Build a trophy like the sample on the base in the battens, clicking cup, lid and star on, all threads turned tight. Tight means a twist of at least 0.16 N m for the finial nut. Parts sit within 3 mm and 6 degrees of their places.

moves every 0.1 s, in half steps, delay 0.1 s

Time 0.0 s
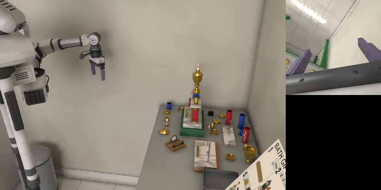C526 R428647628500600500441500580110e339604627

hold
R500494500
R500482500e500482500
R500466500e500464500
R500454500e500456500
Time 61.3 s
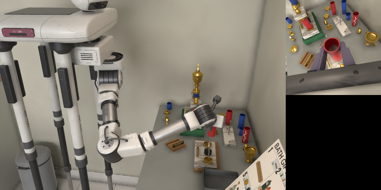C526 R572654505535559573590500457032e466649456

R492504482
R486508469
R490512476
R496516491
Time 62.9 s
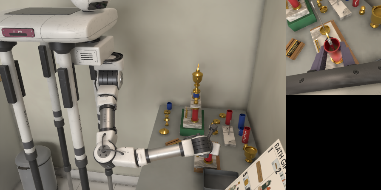C526 R570685500534559573590500457032e460663463

R500510500
R500504500
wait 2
R500500500500500500500
hold
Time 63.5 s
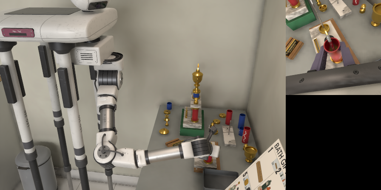C526 R570686500535558573590500457032e460664464

hold
hold
R500500500500500500511
hold
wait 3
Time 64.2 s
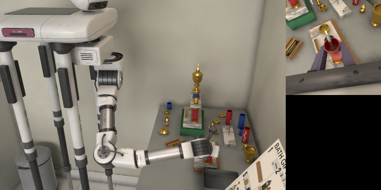C526 R570686500535558573590500457034e460664464

hold
R500490500
R500466500498500501500
R501446502
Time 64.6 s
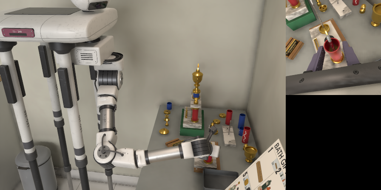C526 R570685500535558573590500457043e460662463

R502442504
R507440512498498501500
R518434531497496503500
R528440555493496505500
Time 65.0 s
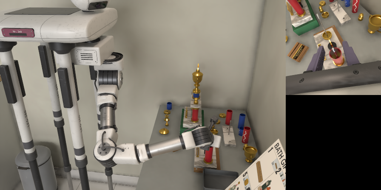C526 R571671502534560573591500458043e464655459

R537468575491494504500
R544494586488494503500
R548506590486494504500
R548508590487492506503
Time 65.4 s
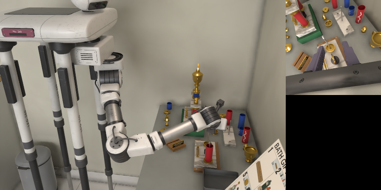C526 R580665519528567569593500462043e480648458

R546510591489492505500
R546510591488494503500
R548508590486494504500
R548508590486494504500
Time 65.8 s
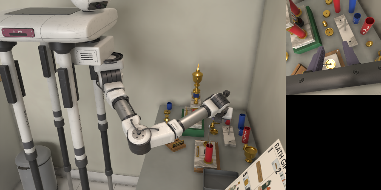C526 R590668539521574564595500468046e500641464

R546510591488494503500
R547510589488492503500
R547508589486492504500
R547508589486494502500
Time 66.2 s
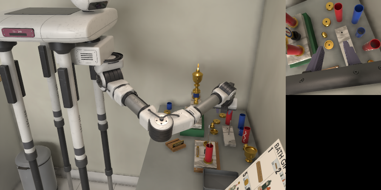C526 R600670559515581557596501473046e520634476

R547508589486494502500
R547508589487494501503
R548510590487494501500
R546518585487494501500
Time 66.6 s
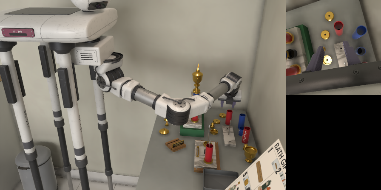C526 R609671577511586550597500478046e533629490

R537534571490494502500
R528544549492496501500
R515542524
R505528507
